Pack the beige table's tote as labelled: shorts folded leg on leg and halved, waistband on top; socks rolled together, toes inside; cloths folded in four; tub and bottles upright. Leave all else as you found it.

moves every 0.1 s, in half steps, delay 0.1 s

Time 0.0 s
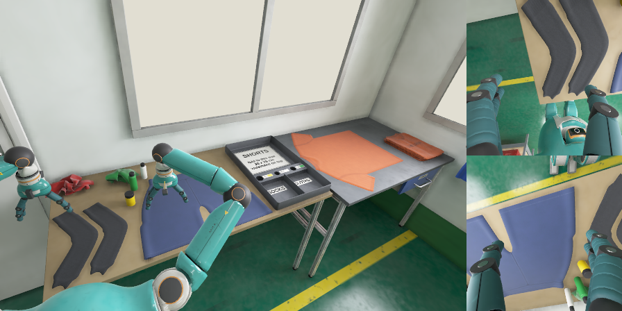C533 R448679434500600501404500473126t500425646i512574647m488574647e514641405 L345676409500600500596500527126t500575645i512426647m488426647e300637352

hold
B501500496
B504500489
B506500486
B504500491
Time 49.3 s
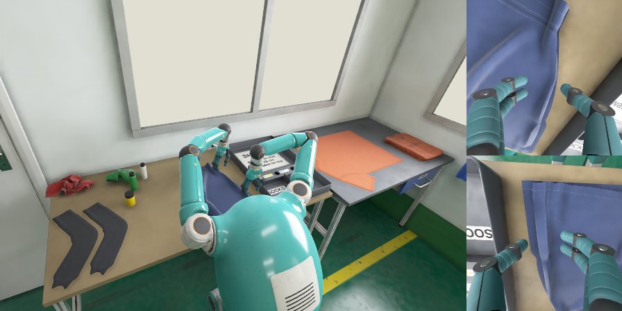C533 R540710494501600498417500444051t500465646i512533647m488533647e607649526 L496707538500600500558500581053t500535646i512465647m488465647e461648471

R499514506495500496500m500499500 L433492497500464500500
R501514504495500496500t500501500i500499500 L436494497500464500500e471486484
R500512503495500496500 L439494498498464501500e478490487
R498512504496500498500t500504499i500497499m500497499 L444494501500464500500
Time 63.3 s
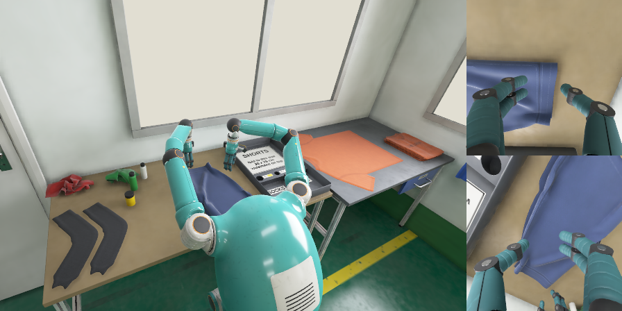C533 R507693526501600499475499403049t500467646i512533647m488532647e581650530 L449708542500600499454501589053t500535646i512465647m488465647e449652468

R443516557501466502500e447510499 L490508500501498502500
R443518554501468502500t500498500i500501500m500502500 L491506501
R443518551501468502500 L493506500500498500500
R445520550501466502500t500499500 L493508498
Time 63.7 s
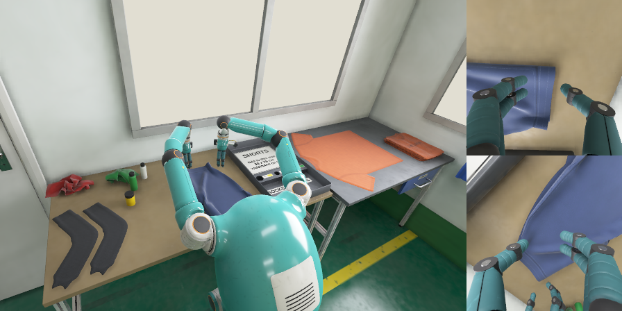C533 R496696537501600499497499400051t500465646i512533647m488533646e568654530 L447710542500600500453500588053t500535646i512465647m488465647e448653468

R447522549502466503500 L492508499
R447528549502468503500 L492508499
R447534546501468502500 L494510499
R446538545501466502500 L494510499
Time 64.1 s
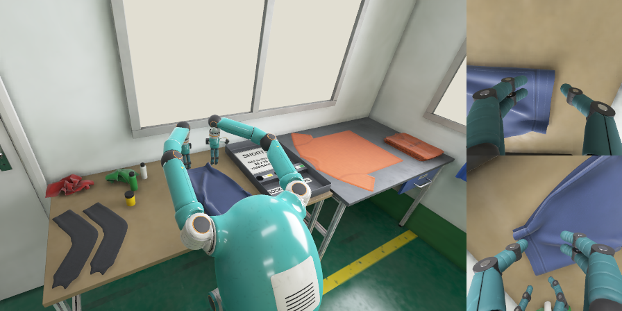C533 R485702548501600499523499403051t500465646i512533647m488534646e554659527 L446711542500600500453500588053t500535646i512465647m488465647e447654467

R446544545503466500500 L493510498
R451544541503468500500 L493508498
R464534529501476502500 L496506498
R477522519501484502500 L499504498
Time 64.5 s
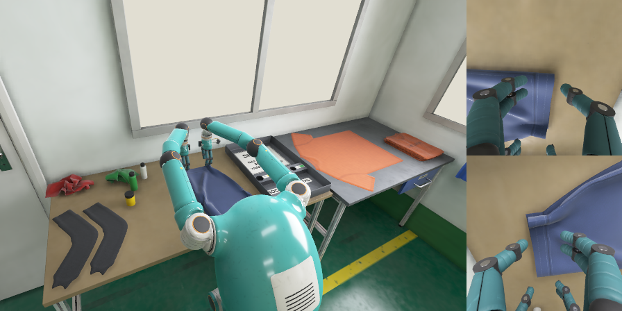C533 R474712557501600499545499411051t500465646i512533647m488534646e538665520 L444713541500600500453500588053t500535646i512465647m488465647e445655467

R490510510 L500502500
hold
R498500501
hold
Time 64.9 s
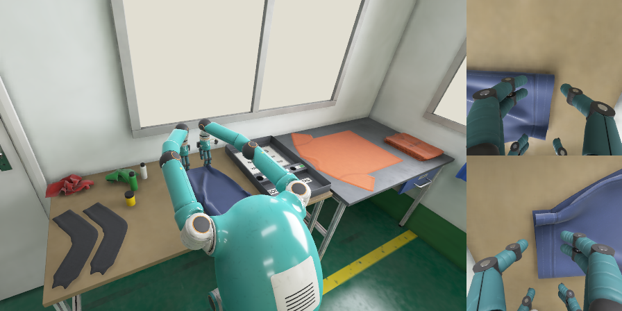C533 R474713558501600500547499412051t500465646i512533647m488534646e535666518 L445714541500600500453500588053t500535646i512465647m488465647e445655467

hold
R500504500 L501502502
R500512500 L504506505
R498520501 L505512506499500498500
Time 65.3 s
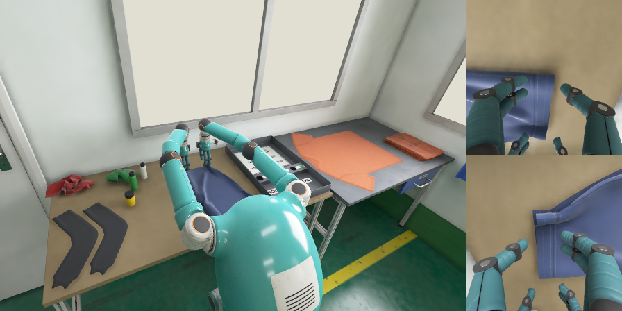C533 R473714558501600500547500412051t500465646i512533647m488534646e535666518 L445714542500600500453500588053t500535646i512465647m488465647e446655467

R500524503 L506514505
R500526503497500500500 L506516505497500500500
R500526503 L506516505497500500500
R498528501 L506516505499500498500
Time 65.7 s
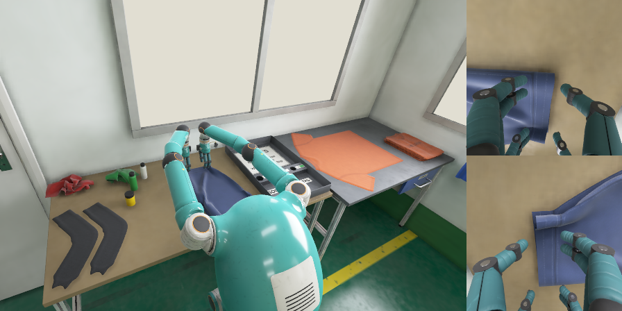C533 R473719558501600499547498412051t500465646i512533647m488534646e534669518 L446718543501600498453502588053t500535646i512465647m488465647e448659470

R502524503 L504514505
R509518506 L505516504
R517512510 L505516504
R521508512e526498518 L505516504
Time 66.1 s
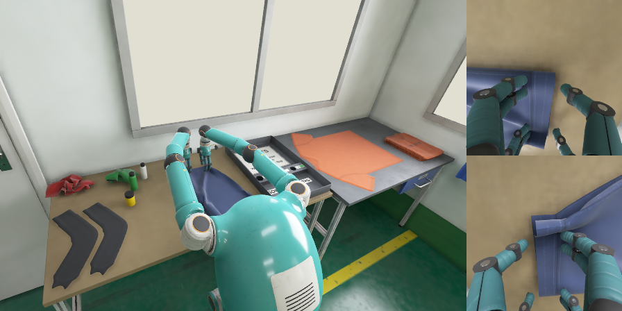C533 R476724560501600499547498412051t500465646i512533647m488534646e538672520 L447721544501600498453502588053t500535646i512465647m488465647e449661471

R524504512e523494518 L504516502
R519502509e517496513 L503512500
R511502505e509500509 L501508502
R505502504e502502506
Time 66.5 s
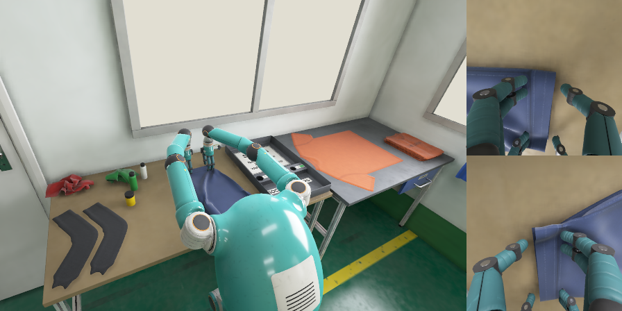C533 R479725561501600499547498412051t500465646i512533647m488534646e542671523 L448724544501600498453502588052t500535646i512465647m488465647e450662471

Ri500501500
R500498500
L500498500500500500500
hold
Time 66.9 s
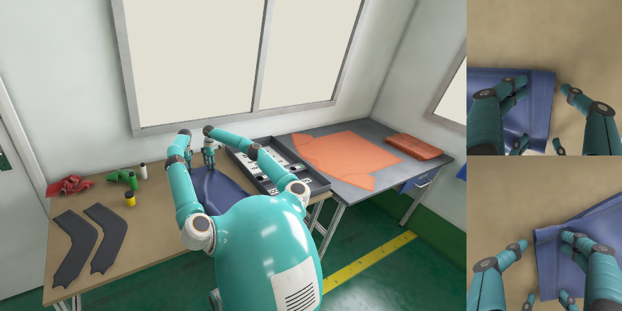C533 R479724562501600499547498412052t500465646i512534647m488534646e542671523 L448724544501600498453503588052t500535646i512466647m488466647e449662471

hold
hold
R500502500
R500504500 L500504500
R500506500 L500506500
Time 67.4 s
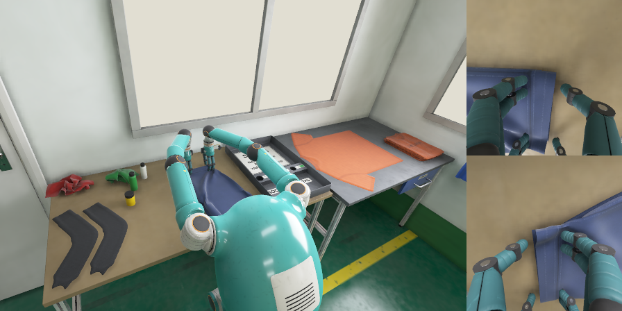C533 R479725562501600499547498412052t500465646i512534647m488534646e542671523 L448724544501600498453503588052t500535646i512466647m488466647e449663471

R500506500 L500506500
R500506500 L500506500
hold
R500506500
L498506501
hold
Ri500501500 L500506500
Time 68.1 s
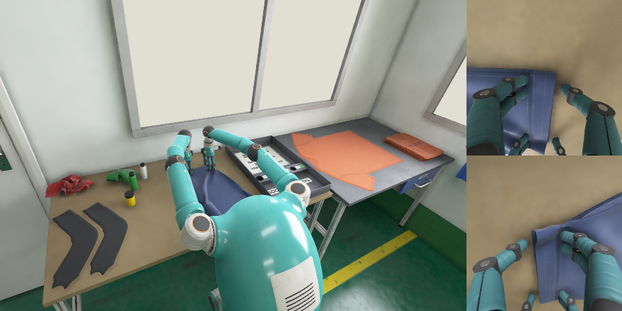C533 R479725561501600498547498412051t500465646i512533646m488534646e542672524 L448725544501600497453503588052t500535646i512466646m488466646e450663471

hold
hold
R498508501497500500500m500501501 L498506501
R498510504492500496500 L498508501493500498500i500499501
R491512494487494492500 L497510502488502494500m500499501
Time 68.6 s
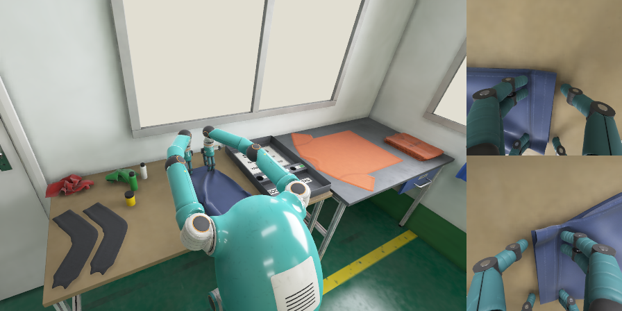C533 R479725562503600494547493412051t500465645i512534646m488534647e539672521 L448725544503600494453507588052t500535646i512466646m488466646e452665473

R497508500491498494500i500501501 L498508501492502496500
R502508503 L500508500
R505508504499502498500 Lm500499500
R504508502t500498501i500499500
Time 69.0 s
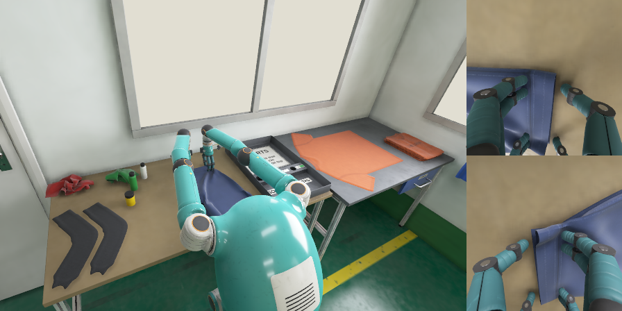C533 R479725561504600492547491412051t500466645i512535647m488535647e530673515 L448725544504600493454509588052t500535646i512466647m488466647e457669475

hold
Lt500501500
Rt500497501
hold
Rt500499500m500499499 Lt500500499i500501500m500500499
R504508499500502497500t500503499i500497499m500496499 L502506499499500498500t500495499i500504499m500503499
R506508498t500508499i500493499m500493499 L500506497t500490499i500508499m500507499
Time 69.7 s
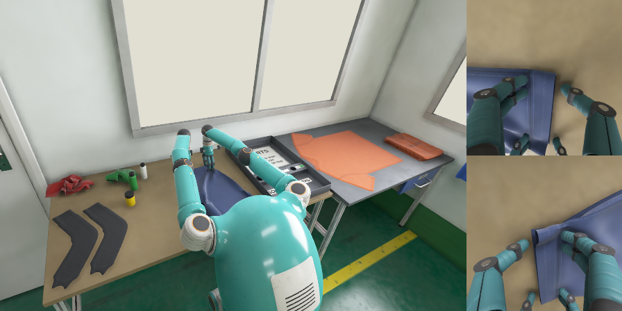C533 R479725561504600493547491412049t500467645i512533646m488533646e532673516 L448725544505600492453509588050t500534645i512467646m488467646e456669475

R508506497498502497500t500516497i500488498m500488498 L502506496497500500500t500483496i500513497m500513498
R505506496t500517496i500487497m500486497 L502506496t500482495i500515497m500515497
R502504496t500520494i500483496m500483496 L500504497497500500500t500481494i500517496m500517496
R502504496499500498500i500486497m500486497 L500504497t500487497i500513498
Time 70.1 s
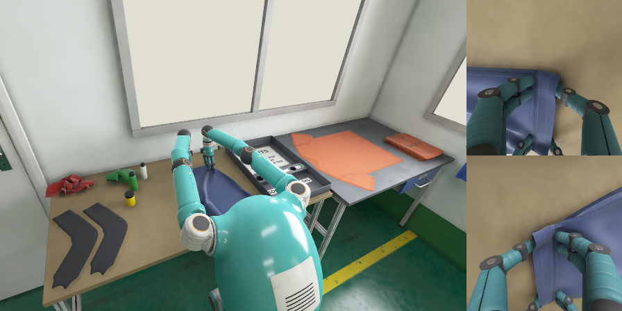C533 R480726560505599491546490412015t500486640i512519644m488519644e534673518 L449725543505599490453511588015t500514640i512481644m488482643e456669475

R505506496496500498500t500508499i500491499m500491499 L503504498499500498500t500493499m500509499
R502504496t500501502i500496501 L500504497499500498500t500498501i500505500m500505500
R502504496499500498500t500498503i500499502m500499502 L500506497496500498500t500501502i500503501m500502501
R503506498498500497500t500498503i500501502m500500502 L502506496t500501502i500501501m500501501
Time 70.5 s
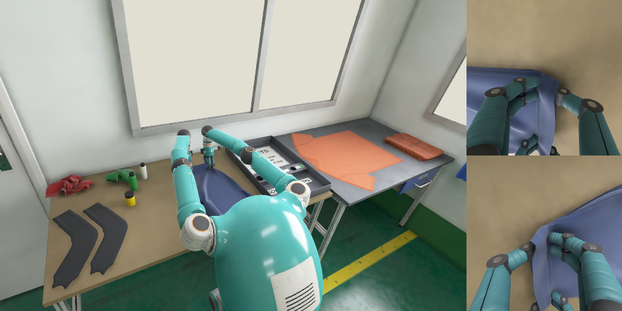C533 R480726559506599490546488412008t500488642i512514644m488514644e534673518 L449725542506599489453513588011t500513642i512485644m488485644e457669475

R503506498496500498500t500498502m500501502 L502506496497500500500i500501501
R502506496496500498500t500499501i500501501 L499506496496500498500t500497500i500502501m500501501
R503508498t500499501m500500501 L502506496t500492497i500505499m500505499
R502506496t500500501i500499501 L502506496t500490496i500507498m500507498
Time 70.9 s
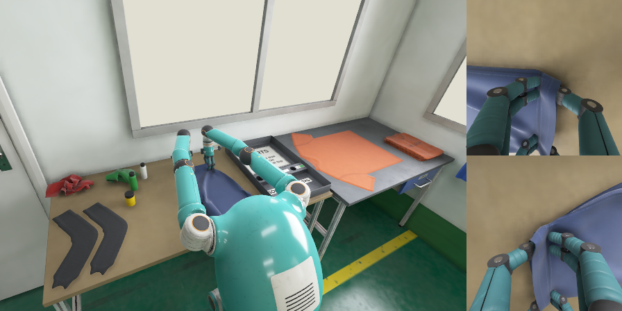C533 R481726559507599488546486412009t500488643i512514645m488514645e532673517 L450725541507599487454515587009t500514643i512487644m488487644e457670475

R502506496t500504499i500496499m500496499 L502508496t500485494i500510497m500511497
R503506498t500510496i500492497m500492497 L502506496t500484493i500511496m500512496
R502506496t500516493i500487495m500487495 L502506496t500483492i500512496m500512496
R502506496t500516492i500487495m500487495 L499506496t500483492i500512496m500513496
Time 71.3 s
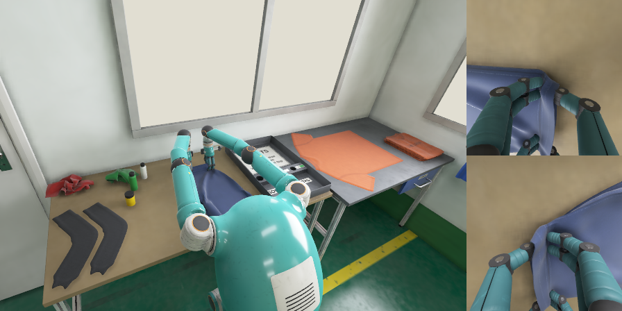C533 R481726558507599488546486412001t500492642i512510644m488510644e535673519 L450725540507599487454515587004t500510642i512491643m488488644e454668474

R503506498t500515492i500488496m500487495 L499506496
R505506496t500515492i500488496 L501506494m500513495
R505506496m500488495 L501506494t500483492i500511496m500514495
R503506498t500516492 L501508494
